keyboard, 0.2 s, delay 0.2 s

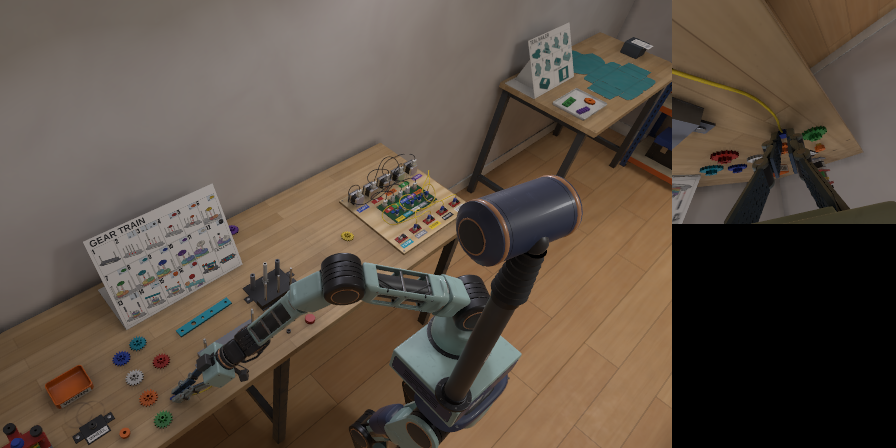R -300 1361 666, -68 70 -21, 28 -1 -96, 11. Base. Camera 1384, 7 71 70, 100 -9 0

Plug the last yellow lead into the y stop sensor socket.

> r1 x11
